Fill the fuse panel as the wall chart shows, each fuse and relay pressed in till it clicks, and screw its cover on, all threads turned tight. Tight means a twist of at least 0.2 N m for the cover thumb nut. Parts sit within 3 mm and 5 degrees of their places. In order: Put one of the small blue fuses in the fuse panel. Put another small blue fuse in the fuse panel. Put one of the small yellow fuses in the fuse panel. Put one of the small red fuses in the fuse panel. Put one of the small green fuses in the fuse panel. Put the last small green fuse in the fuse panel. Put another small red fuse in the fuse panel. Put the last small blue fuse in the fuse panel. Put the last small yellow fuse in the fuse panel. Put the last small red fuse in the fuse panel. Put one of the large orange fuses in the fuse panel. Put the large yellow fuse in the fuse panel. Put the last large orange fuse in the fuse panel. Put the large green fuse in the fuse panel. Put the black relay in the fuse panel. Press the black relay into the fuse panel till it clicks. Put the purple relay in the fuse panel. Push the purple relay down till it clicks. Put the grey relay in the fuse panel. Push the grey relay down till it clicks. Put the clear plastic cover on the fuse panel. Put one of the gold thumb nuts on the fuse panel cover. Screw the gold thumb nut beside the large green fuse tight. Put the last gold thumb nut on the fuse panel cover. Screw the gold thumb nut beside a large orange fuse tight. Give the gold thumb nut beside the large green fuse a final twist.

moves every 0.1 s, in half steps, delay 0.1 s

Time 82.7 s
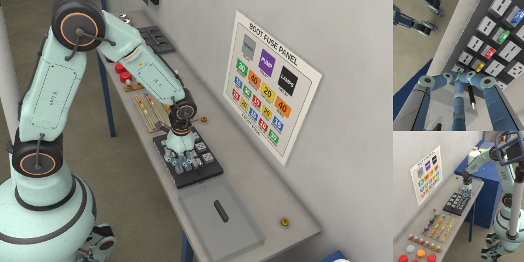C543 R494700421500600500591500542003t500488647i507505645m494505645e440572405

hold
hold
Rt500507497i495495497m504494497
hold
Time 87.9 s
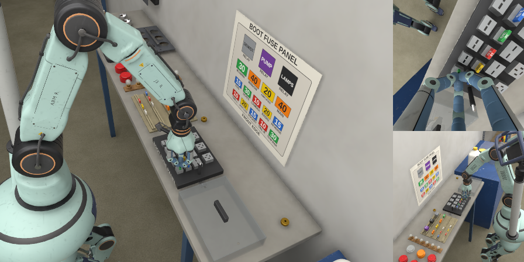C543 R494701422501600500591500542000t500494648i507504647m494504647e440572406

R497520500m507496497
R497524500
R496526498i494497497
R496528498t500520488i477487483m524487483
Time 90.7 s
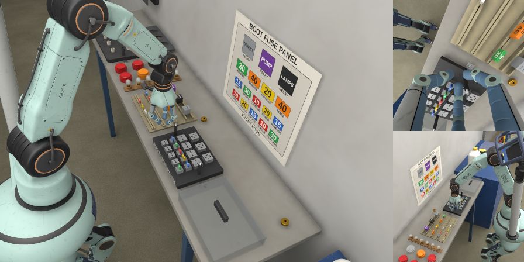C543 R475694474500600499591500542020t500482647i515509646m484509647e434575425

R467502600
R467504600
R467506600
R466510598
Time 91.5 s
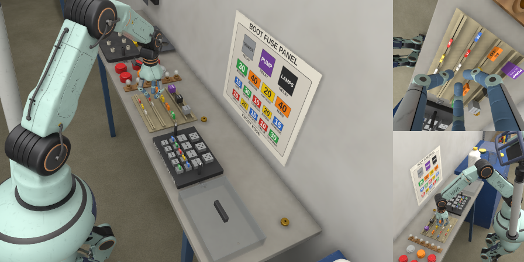C543 R461699515500600499591500542020t500482647i515509646m484509647e433590449

R489528528503500500500
R496522511
R500514503
hold
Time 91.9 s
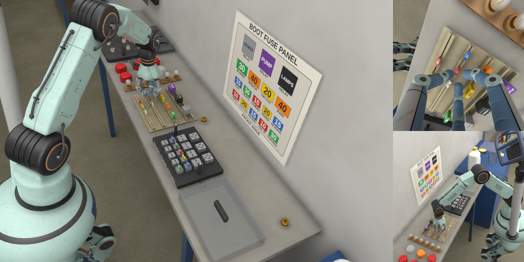C543 R459704521500600500591500542020t500482647i515509646m484509647e434593453

hold
hold
R500506500
R500514500
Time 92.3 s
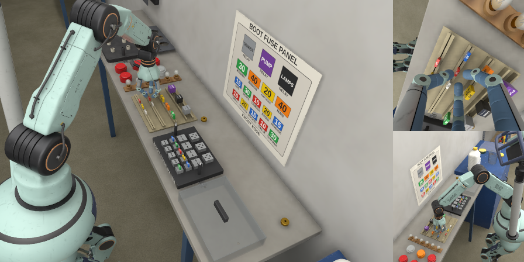C543 R459705521500600500591500542020t500482647i515509646m484509647e434593453

R500518500
R500518500
R499514498
R499510498
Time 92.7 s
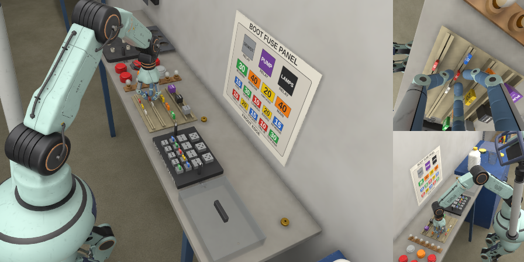C543 R459708521500600500591500542020t500482647i515509646m484509647e434595454

R500506500
hold
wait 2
Rt500506500i496498500m504498500
hold
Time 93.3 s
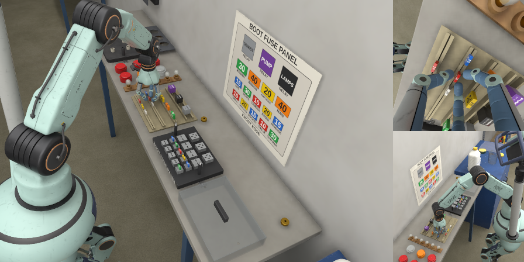C543 R459709521500600500591500542019t500483647i515508646m485509647e434595455

Rt500506500i496498500m504498500
Rt500506500i496498500m504497500
Rt500502500i496498500m504497500
Rt500502499i498498499m502498499
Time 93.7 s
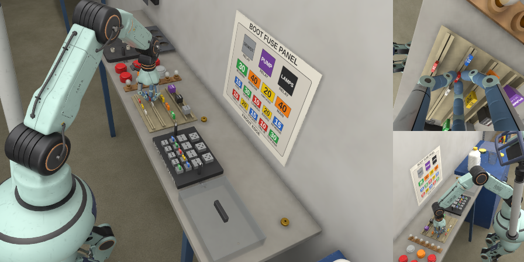C543 R458709521500600500591500542010t500489648i511507647m488507647e434595455

Rt500506496i495496496m506496496
Rt500508495i493495495m508495494
R500496500t500506497i497497498m505497497
R500490500i500497500m501497499
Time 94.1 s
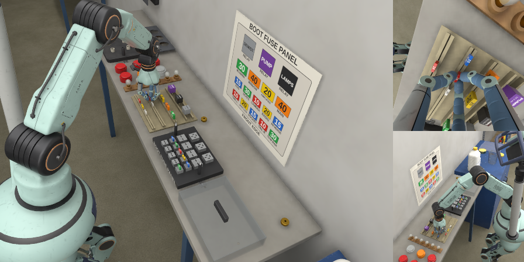C543 R458709521500600500591500542004t500489647i507506645m493506645e434595454

R503478492m499497500
R507464478t500507497i500496499m499496500
R515460453
R524462427i500495499m500496499
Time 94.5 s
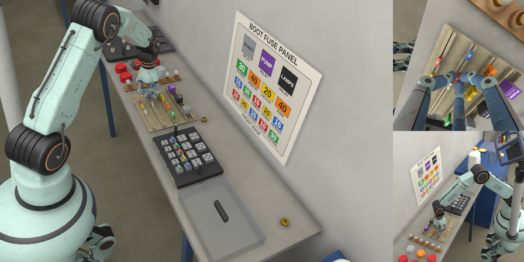C543 R460703517500600500591500542005t500489647i508506645m492506645e434590449

R531468410t500506497i497497498m503497498
R534476399
R534484399t500507496i496496497m504496497
R534490399
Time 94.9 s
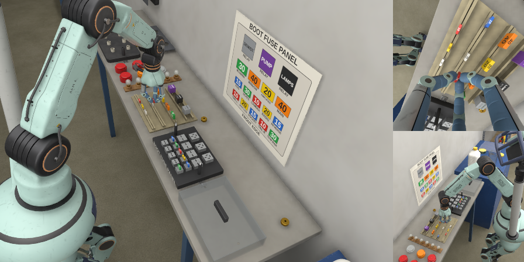C543 R467697498500600501591500542005t500489647i507506645m493506645e435580435

R533492398
R533496398t500507497
R534498399
R535500396
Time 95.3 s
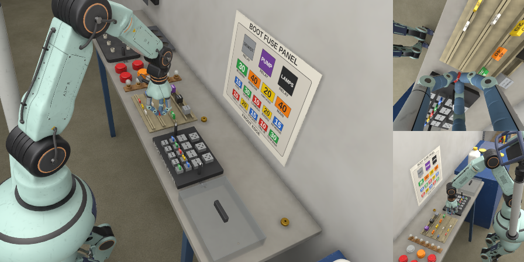C543 R474696476500600501591500542004t500489646i507506645m493506645e435574423

R535500396
R535500396
R535500396
R534500399
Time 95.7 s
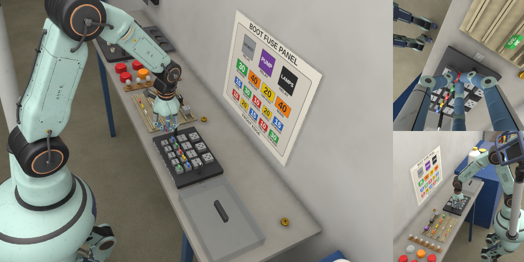C543 R482696453500600501591500542004t500489647i507506645m493506645e434571413

R534504402497500500500i497495498m502495498
R529510411
R523516432i496496498m504496498
R514522459
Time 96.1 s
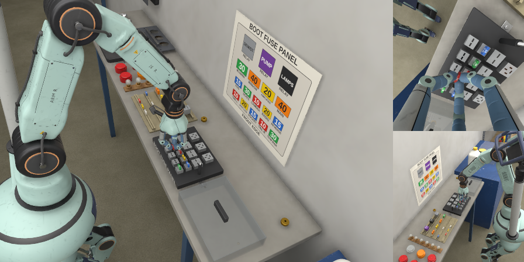C543 R489697433499600501591500542004t500489647i507506645m493506645e436571408

R507522481
R502518493
R502510499499500498500
hold
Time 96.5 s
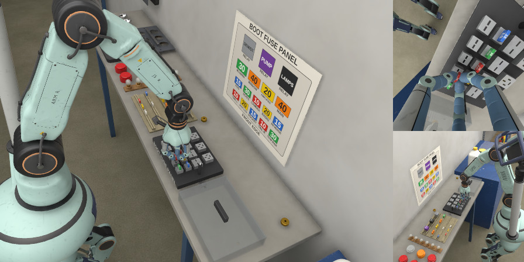C543 R490701429500600500591500542004t500489647i507506645m493506645e439572408

hold
R498502501t500510495i493494495m507494495
R497504500t500518490i483488487m517488487
R499506498t500527481i473482475m527482475
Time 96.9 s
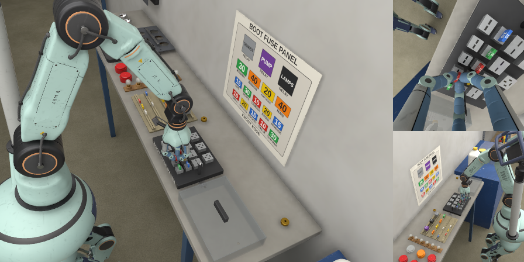C543 R490702429500600500591500542003t500489647i506506644m494506645e439572408

R500506500t500528480i473482474m527482474
R500506500i473482474m527482474
R500504500
R500506500
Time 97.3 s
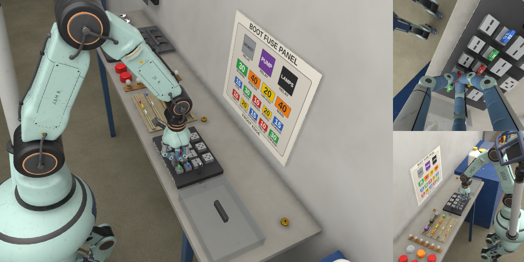C543 R490703429500600500591500542001t500491646i505506644m495506644e440572408

R500510500
R500512500
R500514500t500527482
R500516500
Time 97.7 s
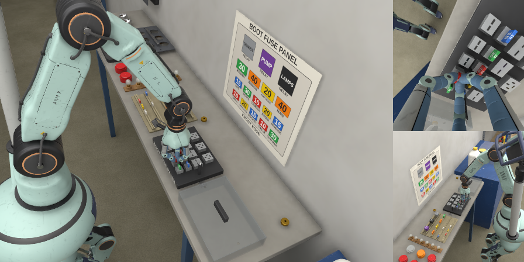C543 R490704429500600500591500542000t500491645i505506643m495506644e441573409

R500516500
R500514500
R501514502
hold
hold
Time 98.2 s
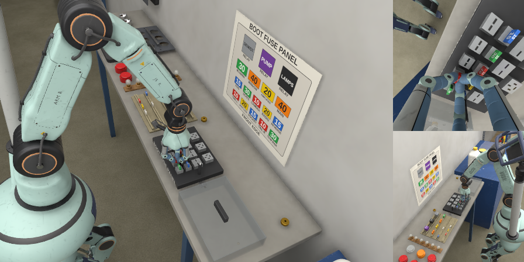C543 R490704429500600500591500542000t500491645i505506644m495506644e441573409

R501508502t500514492i485490489m515489489
R500502500t500500499i499500500m501500500
R500500500t500498500i502501500m498501500
R500498500t500497500i503502500m497502500
R500490500t500495500i505502500m495502500
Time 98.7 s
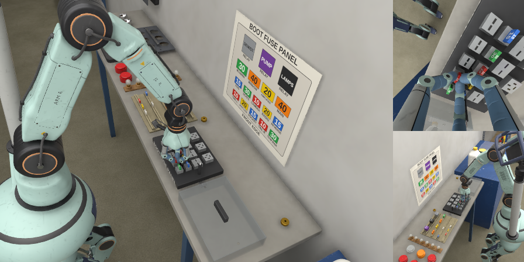C543 R490704429500600500591500542006t500488646i507508644m493508644e441573409

R500484500t500494500i506501501m494501501
R500482500i506501502m494501502
R500482500t500498501i505500502m495500502
R500486500
